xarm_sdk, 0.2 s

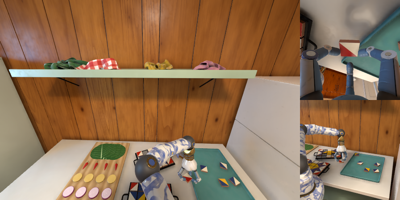R 499 -81 64, -20 -11 -97, 13 -99 8, 41, tips 0 -34 135, 25 15 134, -19 11 130. Base. Camera 33 154 768, 93 3 -35, 4 -100 0
arm.set_servo_cartesian([499.2, -80.8, 64.3, 175.1, 12.5, 6.3])
arm.set_gripper_position(246)
arm.move_thumb(0.0, -34.2, 134.6)
arm.move_index(25.4, 15.4, 133.8)
arm.move_middle(-18.8, 10.8, 130.2)
base.move(0.0, 0.0, 0.0)

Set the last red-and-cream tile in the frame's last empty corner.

arm.set_servo_cartesian([510.9, -29.6, 64.8, 175.6, 12.5, 4.4])
arm.set_gripper_position(154)
arm.move_thumb(0.0, -28.7, 132.4)
arm.move_index(20.4, 7.4, 129.8)
arm.move_middle(-18.1, 10.5, 130.2)
base.move(0.0, 0.1, 0.0)
